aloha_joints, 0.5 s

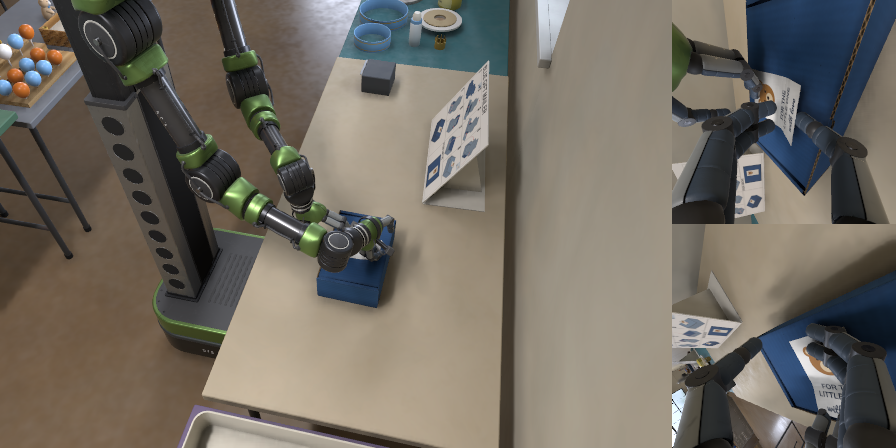R joints 16 18 63 80 -75 84, 638 -182 116, 29 54 -79, -39 -69 -61, 48, tips 0 -33 146, 12 32 146, -12 33 146. L joints -52 24 64 -6 -83 52, 526 -195 109, 74 -1 -68, -68 0 -74, 20, tips 0 20 147, 12 -17 147, -12 -17 146. Torso joints 707. Base. Camera 736 -1104 1243, -16 64 -75, 97 23 -1
[-0.901, 0.420, 1.117, -0.102, -1.454, 0.902, 0.16, 0.000, 0.020, 0.147, 0.012, -0.017, 0.147, -0.012, -0.017, 0.146, 0.271, 0.312, 1.094, 1.391, -1.310, 1.459, 0.38, 0.000, -0.033, 0.146, 0.012, 0.032, 0.146, -0.012, 0.033, 0.146, 0.707, 0.000, 0.000, 0.000]

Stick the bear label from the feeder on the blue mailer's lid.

[-0.914, 0.404, 1.149, -0.095, -1.479, 0.911, 0.15, 0.000, 0.018, 0.145, 0.012, -0.016, 0.147, -0.012, -0.017, 0.146, 0.271, 0.331, 1.029, 1.414, -1.309, 1.406, 0.50, 0.000, -0.034, 0.146, 0.012, 0.049, 0.148, -0.012, 0.045, 0.148, 0.706, 0.000, 0.000, 0.000]
